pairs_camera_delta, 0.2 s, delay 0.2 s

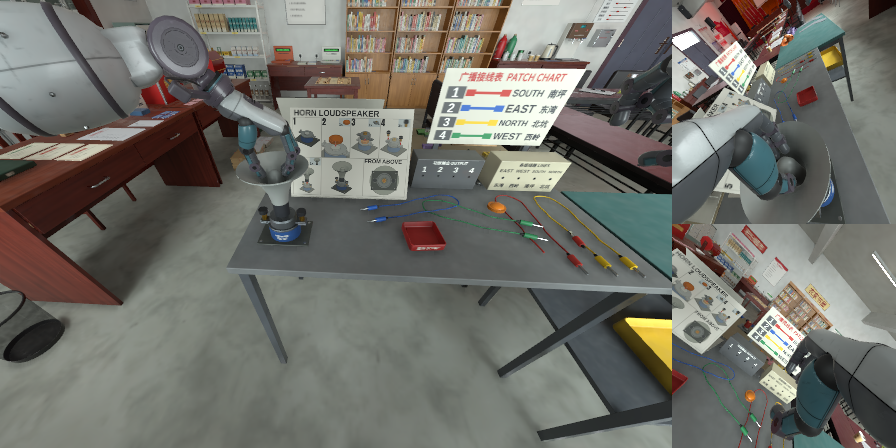R 461 -133 346, 19 43 88, 1 -90 43, 40, tips 22 17 145, 22 99 147, 9 54 93. L -150 -131 537, -1 74 67, -95 20 -25, 36, tips 21 -30 153, 30 -86 154, 6 -86 155. Base. Camera 1273, 0 -75 -66

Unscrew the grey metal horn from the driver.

R: position x=+0 y=+0 z=+0 grip=+1 thumb thumb_x=-1 thumb_y=+0 thumb_z=+0 index index_x=-1 index_y=+0 index_z=-1 middle middle_x=+0 middle_y=+0 middle_z=+1 | L: position x=-1 y=+0 z=+1 rotation rx=-1.0 ry=+32.1 rz=+28.1 grip=+1 thumb thumb_x=+0 thumb_y=+0 thumb_z=+0 middle middle_x=+0 middle_y=+0 middle_z=+0 | base forward=+0 left=+0 turn_left=+0.0
